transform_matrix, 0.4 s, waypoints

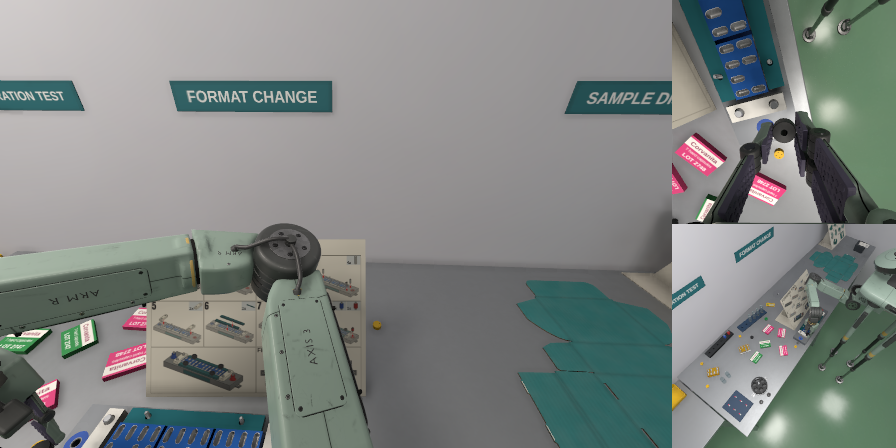R 337 433 113, 0 1 -100, -99 15 0, 24. Base. Camera 246 15 541, 86 14 -49, 16 -99 0
matrix: -0.148 -0.989 0.001 0.337 -0.989 0.148 0.008 0.433 -0.008 0.000 -1.000 0.113; gripper: 0.024
base: 0.000 0.000 0.000

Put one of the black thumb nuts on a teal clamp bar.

matrix: 0.247 -0.969 0.002 0.345 -0.969 -0.247 0.002 0.358 -0.002 -0.002 -1.000 0.112; gripper: 0.021
